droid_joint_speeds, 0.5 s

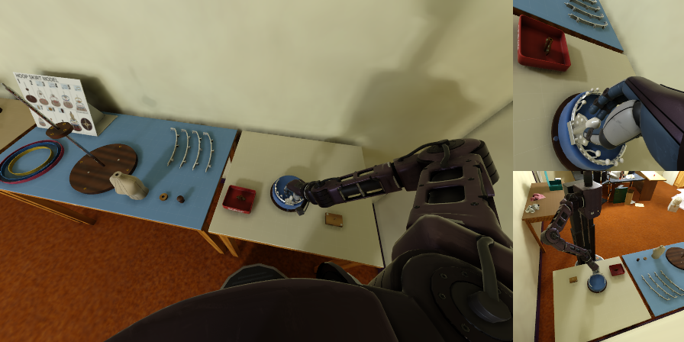R joints 75 57 -133 111 -4 -34 97, 399 -205 113, 0 -1 -100, 93 38 0, 18, tips 13 24 104, 20 55 106, 5 55 105, -8 34 52, -18 34 48. Torso joints 795. Base. Head -10 56. Camera 120 -16 754, 55 -9 -83, -17 -99 0

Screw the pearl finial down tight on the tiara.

[0.15, -0.22, -0.04, -0.72, -0.69, 1.81, -0.68, 0.77, 0.000, 0.000, 0.000, 0.000, 0.000, 0.000, 0.000, 0.000, 0.000, 0.000, 0.000, 0.004, 0.001, -0.001, 0.002, 0.001, 0.000, 0.000, 0.000, 0.00, 0.00]
